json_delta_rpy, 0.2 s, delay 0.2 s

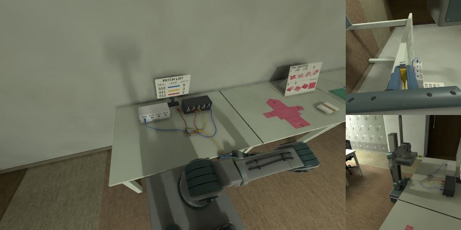R 193 -287 8, 40 90 -16, 4 16 99, 12. Base. Camera -2 128 812, 63 -19 -76, -29 -96 0

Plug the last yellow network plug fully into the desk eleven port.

{"arm": {"position": {"x": 0.9, "y": 2.2, "z": 22.8}, "rotation": {"roll": -10.6, "pitch": 3.6, "yaw": 0.1}, "grip": 0.00}}
